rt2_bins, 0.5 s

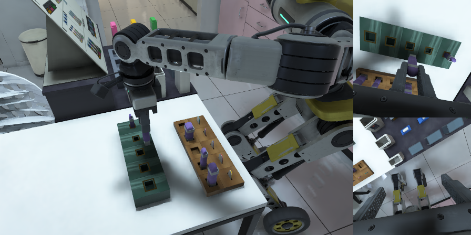R 388 -111 331, 0 0 -100, 0 -100 0, 110. L 513 283 121, 0 0 -100, 30 -95 0, 20. Base. Camera 440 732 541, -1 -75 -67, -100 2 -1

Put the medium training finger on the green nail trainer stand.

0 128 128 128 128 128 128 0 140 140 123 128 128 128 255 128 128 128
